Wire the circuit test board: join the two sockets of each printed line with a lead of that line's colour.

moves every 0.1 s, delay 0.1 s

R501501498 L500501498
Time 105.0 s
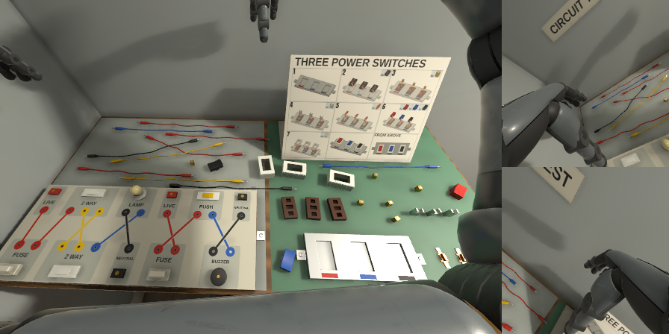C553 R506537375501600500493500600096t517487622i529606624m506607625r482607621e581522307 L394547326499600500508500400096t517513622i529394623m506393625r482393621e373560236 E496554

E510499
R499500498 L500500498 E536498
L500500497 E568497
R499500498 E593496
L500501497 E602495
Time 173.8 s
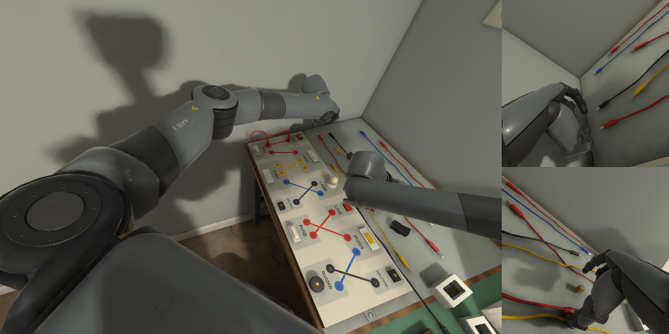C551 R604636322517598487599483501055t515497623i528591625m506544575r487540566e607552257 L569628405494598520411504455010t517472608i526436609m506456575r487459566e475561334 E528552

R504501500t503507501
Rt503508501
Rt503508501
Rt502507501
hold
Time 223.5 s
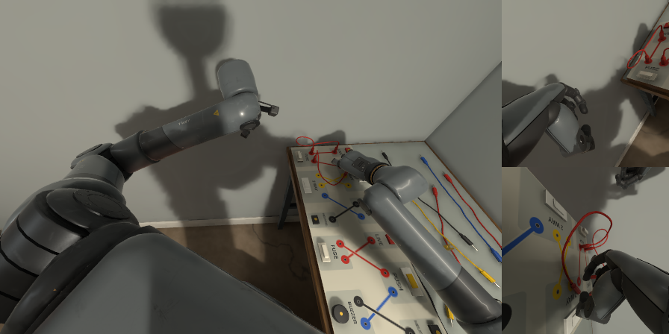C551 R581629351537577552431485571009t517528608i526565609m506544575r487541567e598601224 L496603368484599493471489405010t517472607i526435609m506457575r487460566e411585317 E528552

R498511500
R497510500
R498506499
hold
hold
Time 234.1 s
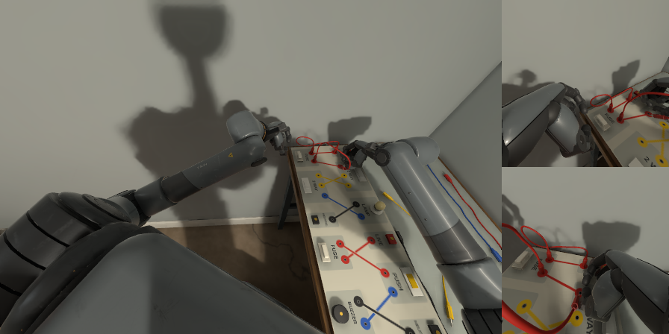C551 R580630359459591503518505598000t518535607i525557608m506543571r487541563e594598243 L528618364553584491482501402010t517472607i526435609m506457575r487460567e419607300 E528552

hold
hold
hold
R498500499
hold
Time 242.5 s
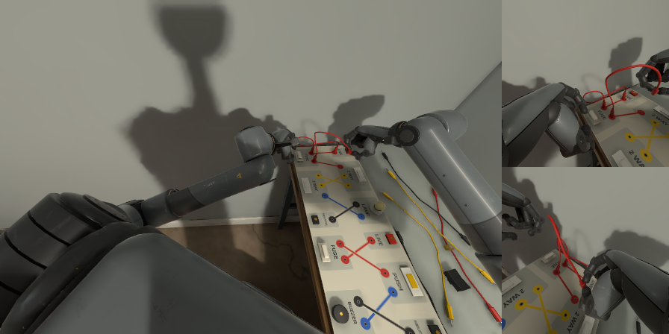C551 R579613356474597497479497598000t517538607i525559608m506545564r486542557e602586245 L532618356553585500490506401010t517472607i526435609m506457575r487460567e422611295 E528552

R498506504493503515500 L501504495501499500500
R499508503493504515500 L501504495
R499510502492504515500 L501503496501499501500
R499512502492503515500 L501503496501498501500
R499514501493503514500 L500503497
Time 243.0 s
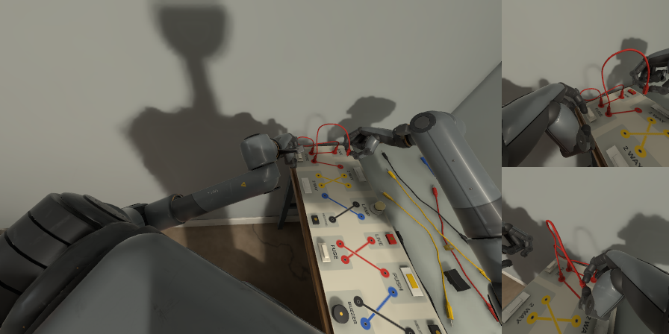C551 R578616358447584486484506599000t517538607i525559608m506545564r486542557e598586251 L534619353552585503492508401010t517472607i526435609m506457575r487460566e423613294 E528552

R498514500493504513500 L499502498
R498514499494503512500 L499501499501499500500
R498511498495502509500 L498501499
R498506498497501505500
R498502498
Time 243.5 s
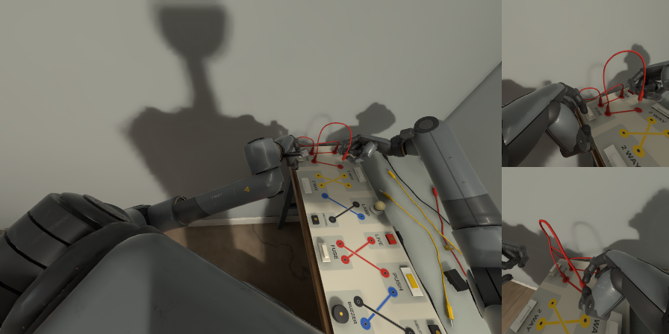C551 R578623358428567480487515598000t517538607i525559608m506545564r486542557e594587255 L535619352551586505494510401010t517472607i526435609m506457575r487460566e425614293 E528552

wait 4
R499500498
hold
R499499498
hold
R499500499
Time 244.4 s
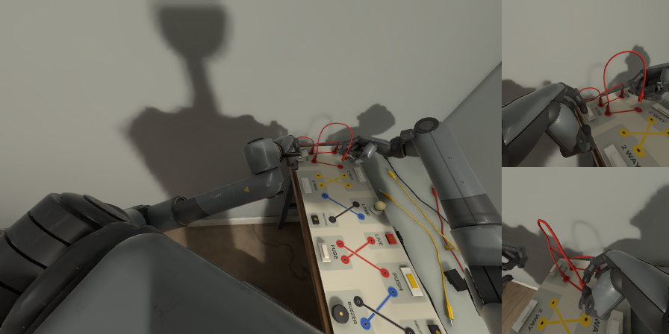C551 R578623358427565480487515598000t517538607i525559608m506545564r486542557e593587255 L534619352551586505494510401010t517472607i526435609m506457575r487460567e424614293 E528552

hold
R498503498t501505498i500495497
R499507496
R499510496
R499510497r500501500
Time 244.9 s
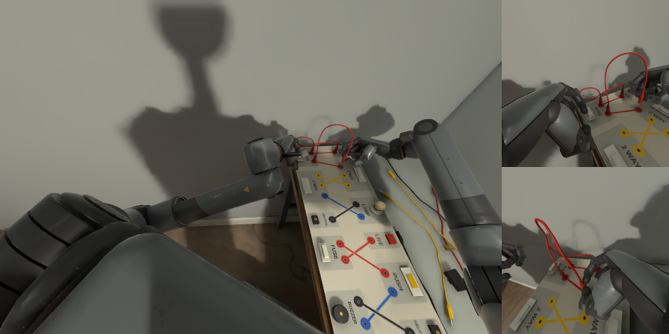C551 R578625358427565480487515598000t517538607i525559608m506545564r486542557e593587255 L535619352551586505494510401010t517472607i526435609m506457575r487460566e424614293 E528552

R499508498
R500506499
R500503499
R499503498501500499500
R498502498502500496500
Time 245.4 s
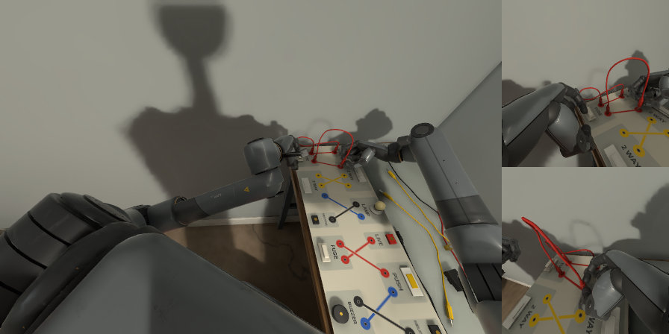C551 R579629358427565480487515598000t517537607i525559608m506545564r486543556e592588256 L535619352551586505494510401010t517472607i526435609m506457575r487460567e425614293 E528552

R499500499503500492500
R500500499503501490500
R499500499503501489500
R499500499503500491500
hold
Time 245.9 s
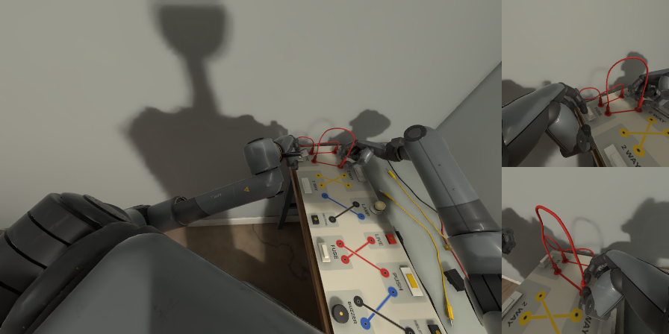C551 R580629359438577484489512599000t517537607i525559608m506545564r486543556e594589253 L535619352552586505494510401010t517472607i526435609m506457575r487460566e425614293 E528552

hold
R498502499499500501500t501507497i500494498
R498504499499500502500t501511495i499491496
R498506499t502515492i499487493
R498506499t503517490i499485491
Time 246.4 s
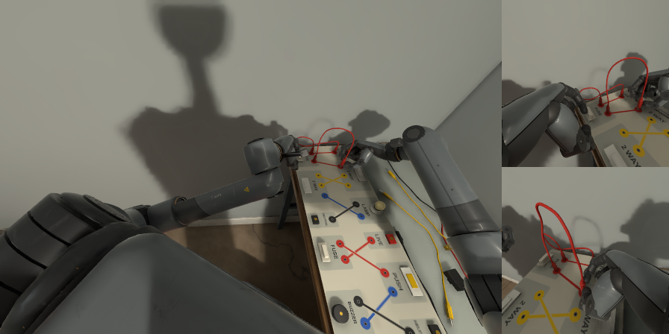C551 R580630359438577484489511599000t516538608i525558608m506545564r486543556e594589253 L535619352552586505494510401010t517472607i526435609m506457575r487460566e425614293 E528552

R498505499t505519488i499484489
Rt506522487i499482488
R497502498t505516490i499485490
R498501497500500500500
Rt502496503i500502503m500499511r500497510
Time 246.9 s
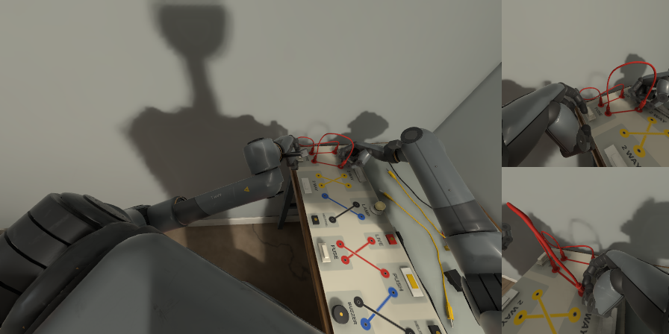C551 R579632359438577484489512599000t515546604i524552606m506545564r486543556e593590253 L534619352551586505494509401010t517472607i526435609m506457575r487460567e424614293 E528552

Rt504505498i500494498m500499509r500497508
Rt506514492i499487491m500500504r500499503
Rt506521486i498481485m500500497r500500497
Rt506518488i499483488 L498500499
Rt505511492i499488492m500500497r500500497
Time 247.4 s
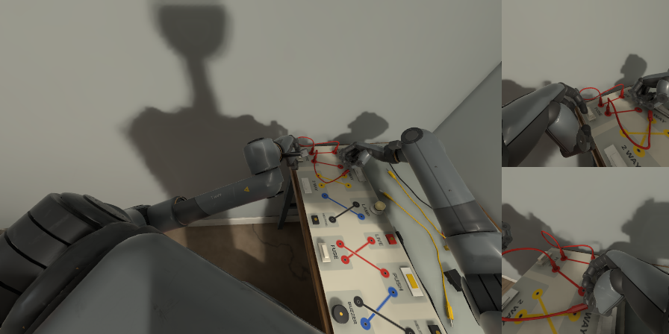C551 R580632359438576484489511599000t514550603i524547604m506544570r487541562e593590253 L534619352551586505494510401010t517472607i526435609m506457575r487460567e424614293 E528552

Rt502489506i500507506m500500497r500500497
R498500498r500501498
Rt502491505m500500502r500500502
Rt502493503i501505503m500500505r500500505
Ri501506502m500500506r500499506
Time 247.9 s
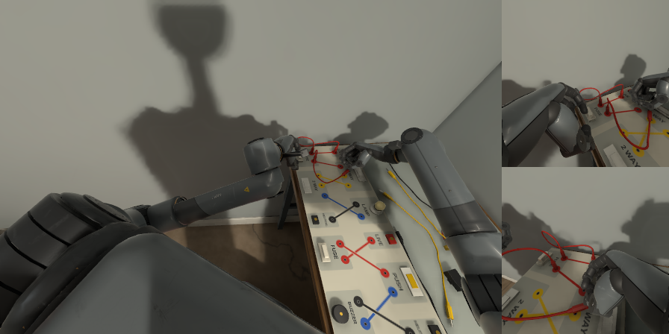C551 R579632359438576484489511599000t513546605i524548607m506544568r487541560e593590253 L535619352552586505494510401010t517472607i526435609m506457575r487460566e425614293 E528552

Rt502494502m500500504
Rt501499500i500500499m500500501
Rt501500499i500500499
R498498499t501494500i501506500m500500501r500500501
R502494500501499498500t501487502i501512501m500500502 L497499500500502502500
R508490501504497495500t501487501i501512501m500500502r500500502 L495496501500505506500
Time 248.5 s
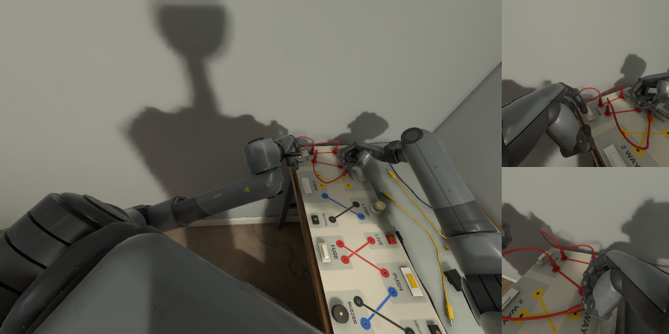C551 R579632359438576484489511599000t515539606i525554608m506544573r487540565e593590253 L535619352551586505494510401010t517472607i526435609m506457575r487460566e425614293 E528552

R513486502506495492500r500500501 L488492504499508509500
R516482502508494490500t500497500i500502500 L479488508499510512500
R514481501509493488500 L470485511499510513500
R510482498509493486500t501500500 L463483514500510514500
R505485496509493485500t501501500i500499500 L461482516500509513500
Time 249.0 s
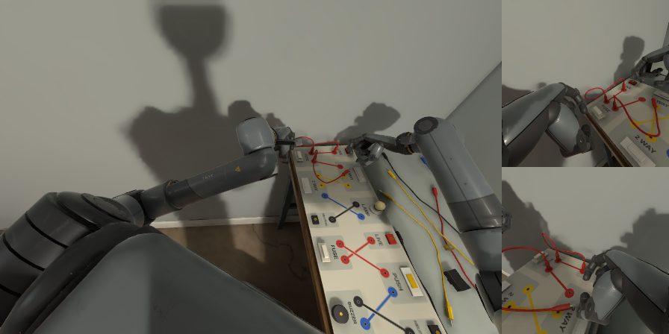C551 R587624360451587489481502598011t516527608i526565609m506544575r487540567e596586253 L526614355535594498478506403010t517472607i526435609m506457575r487460567e420607301 E528552

R501487494509493485500 L460481517500508512500
R497490493508494485500 L462481517500507511500
R493492493507494484500 L464481516500507511500e500476524
R490495493506494484500 L468483515500506511500
R488497493506495484500 L473484514501505510500
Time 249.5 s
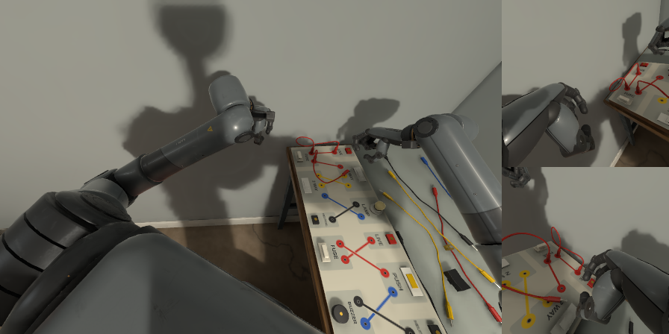C551 R589618358479598500468493594010t517528608i526564609m506544575r487540567e601586247 L506603364512599494462499407010t517472607i526435609m506457575r487460567e411596308 E528552

R488501493506495484500 L479487511501504509500
R488504495505494484500 L484489508501503508500
R491505496504495486500 L489493505501502507500
R494506497504496489500 L494498502500501505500
R496505499502497492500 L497501500500501503500
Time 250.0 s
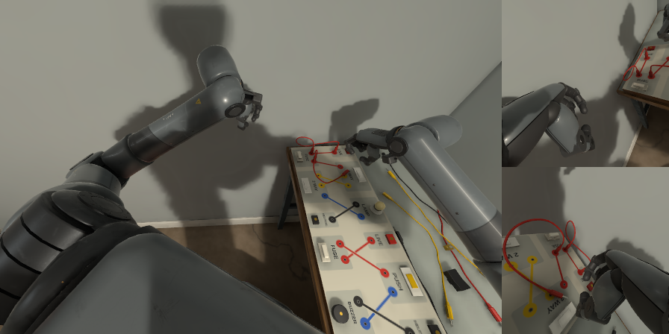C551 R585618356508599510457495590010t517528608i526564609m506544575r487540567e602587242 L496596369495600496456494410010t517472607i526435609m506457575r487460567e409588313 E528552

hold
R497501499
hold
hold
hold
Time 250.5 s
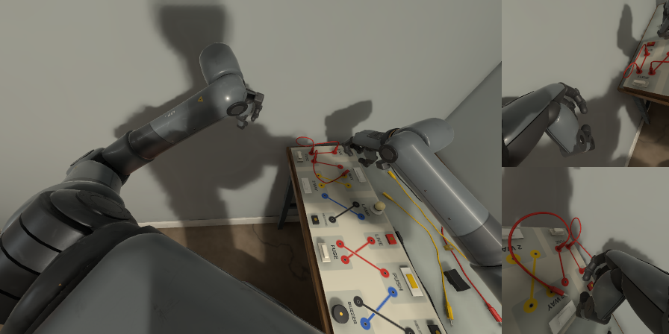C551 R585619356514598512454496589010t517528608i526564609m506544575r487540567e602588242 L495595369492600496456493411010t517472607i526435609m506457575r487460567e409587314 E528552

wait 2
R497500500
L497501500
hold
R498501499
R498502498501500499500
R496505496505501494500
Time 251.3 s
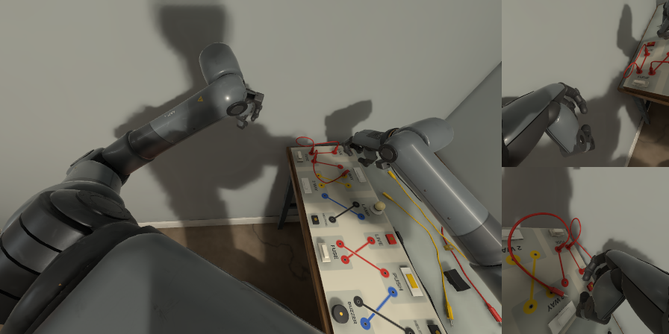C551 R584619356514598512454496589010t517528608i526564609m506544575r487540567e602588242 L495595369492600496456493411010t517472607i526435609m506457575r487460567e409587314 E528552

R493509494509501488500
R491512492511501486500
R491515492511501486500
R491517493511501486500
R491517494511501486500
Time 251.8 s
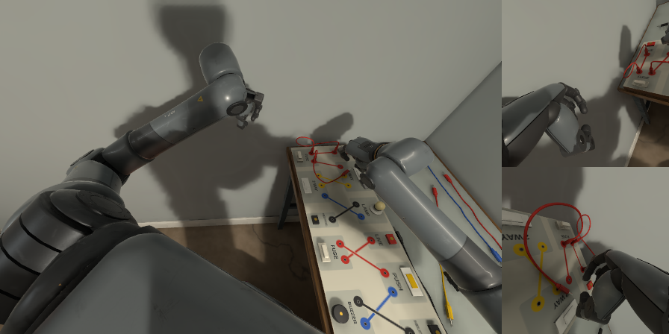C551 R583624353533591527455490589010t517528608i526564609m506544575r487540567e601595235 L495595369492600496456493411010t517472607i526435609m506457575r487460567e409587314 E528552

R493516495511501486500
R495514496510500488500
R496513497506500493500
R497512499502500497500
R499511500
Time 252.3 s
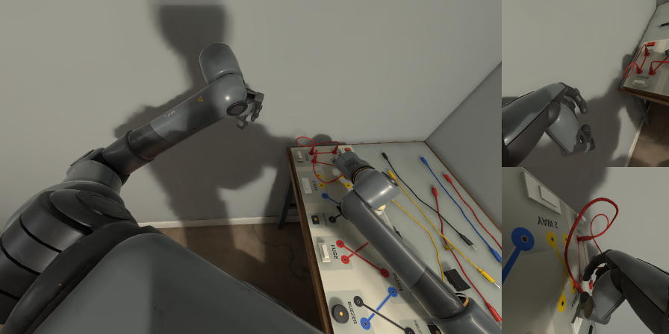C551 R581631351551576541453484587010t517528608i526564609m506544575r487540567e594605227 L495595369492600496456493411010t517472607i526435609m506457575r487460567e409587314 E528552

R499508500
R498504499
hold
hold
hold
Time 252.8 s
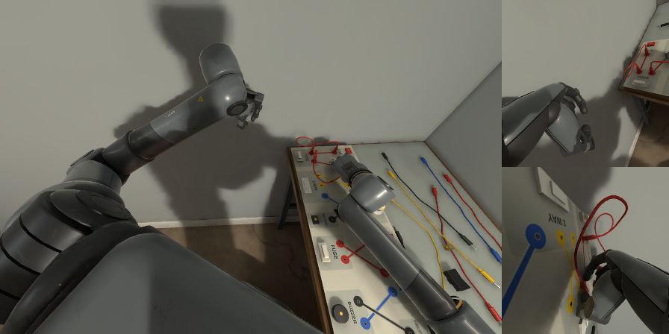C551 R581634352551575541453484587010t517528608i526564609m506544575r487540567e593606226 L495595369492600496456493411010t517472607i526435609m506457575r487460567e409587314 E528552

R499503500t500504500i499495500
R499502500
hold
R499502499t500502500i499495500
hold
Rt500502500i499495500
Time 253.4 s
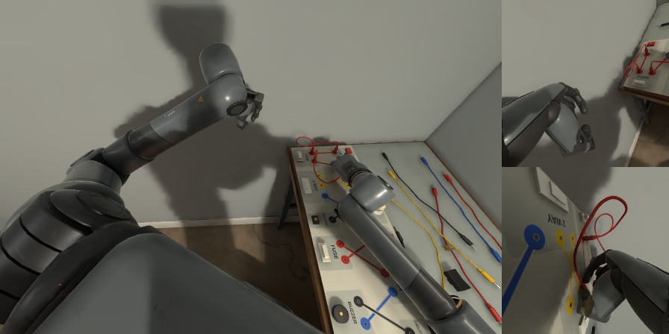C551 R581633352551575541453484587002t517532608i525558609m506544575r487540567e593606226 L495595369492600496456493411010t517472607i526435609m506457575r487460567e409587314 E528552

Rt500503500i499496500
Rt500501500i500498500
Rt501503498i500497498m500500499r500500499
Rt501507496i499494496m500500497r500500497
Rt502510495i500491494
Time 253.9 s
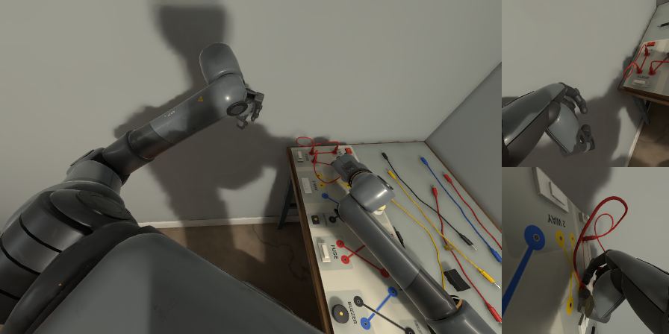C551 R581633352551575541453484587000t517534607i525555608m506544574r487540566e593606226 L495595369492600496456493411010t517472607i526435609m506457575r487460567e410587314 E528552

Rm500500497r500500497
Rt502510496i499490495m500500497r500500497
R499501499499500500500m500500497r500500497 L498502499500500499500
R500496500497501504500m500500497r500500497 L498502499499499498500
R500489501496502508500 L499503499499498496500
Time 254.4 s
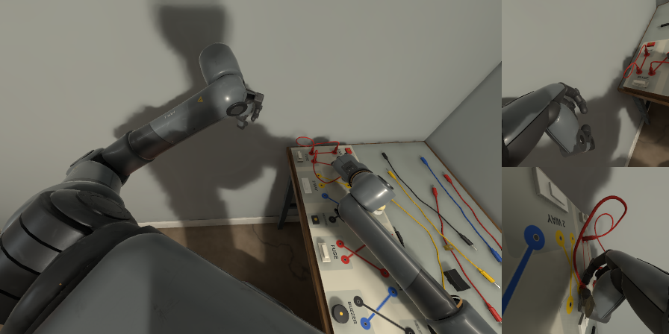C551 R581633351551576540454485587000t517534607i525555609m506544569r487540561e593605227 L496596369493600496456493410010t517472607i526435609m506457575r487460567e409587314 E528552

R500482502494502511500t502509496m500500497r500501497 L502504499499498494500
R499479502493502513500t502506497i500494496m500500497 L504506498499498493500
R498480502492502515500t502505498i500495497m500500497r500501498 L507509497498497493500
R499482503492503515500t502504498m500501498r500501499 L511510496498497493500
R499483504492503515500t501505498r500501499 L514511495499497492500
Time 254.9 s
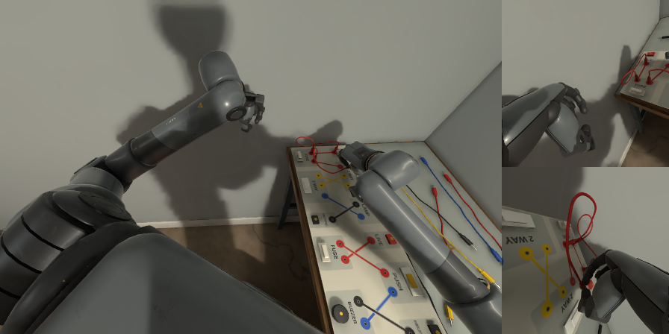C551 R581624352532590528461485591000t517534608i525555609m506544565r487541557e598599232 L500598368504600493460495409010t517472607i526435609m506457575r487460567e410591312 E528552

R499485504492503515500t501504498m500501499r500501499e511483511 L515513494499498492500
R499486504492503515500t501505498r500501499 L516515493499498493500
R499489504492503515500t501504498 L518515493499497493500
R499491504492503515500 L520516493499497493500
R499492504492503515500 L520516493499497493500
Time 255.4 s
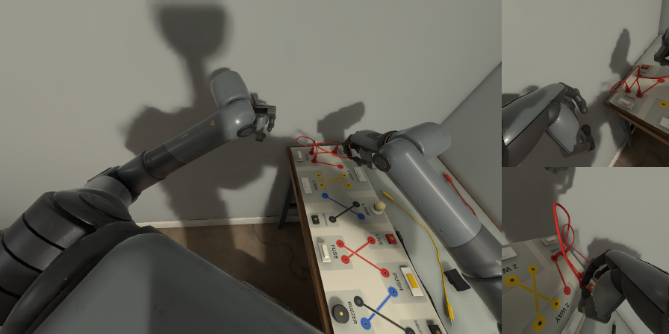C551 R580616354506599513470490595000t517534608i525555609m506545563r486543556e601592239 L510605365517598492464499407010t517472607i526435609m506457575r487460567e414597309 E528552

R499494504492503515500 L520516492499497493500
R498496504492503514500 L520517492499497493500
R499498504492503514500 L519517492499497493500
R499500504493503515500 L519516492499497492500
R498502504493504515500 L518515493500497492500
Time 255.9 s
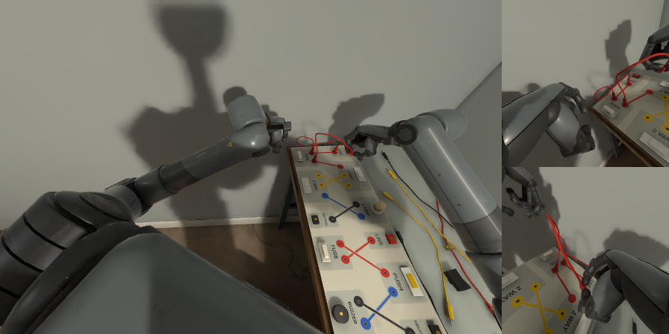C551 R580613356478597498477497597000t517534607i525555609m506545563r486543556e600589246 L523613361530595492469502405010t517472607i526435609m506457575r487460567e419603306 E528552

R498503503492504514500 L517515493500498493500
R498505502492503515500 L515513493499498493500
R498508502493503515500 L513512494499497493500
R498510502493504514500 L511512495500497493500e520507500
R498511501493504514500 L510510495500497493500e518506500
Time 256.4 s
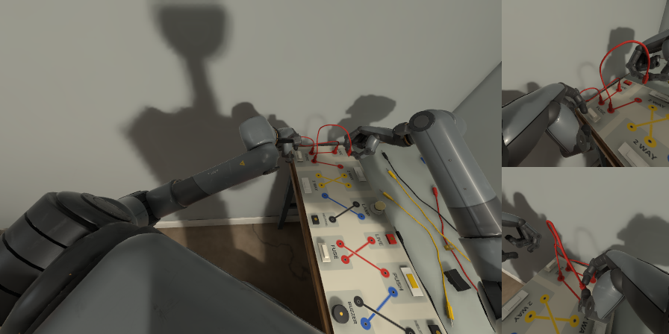C551 R578616358450586487483505598000t517534607i525555609m506545563r486543556e597588251 L533620357542590493474504403010t517472607i526435609m506457575r487460567e424609300 E528552

R498513500493504514500 L506507496499497493500
R498515499492504514500 L504505497499497493500
R498514499494503512500 L501504499500498495500
R498512498496502509500 L499503500500499497500
R498507498497501505500 L498502500500499498500
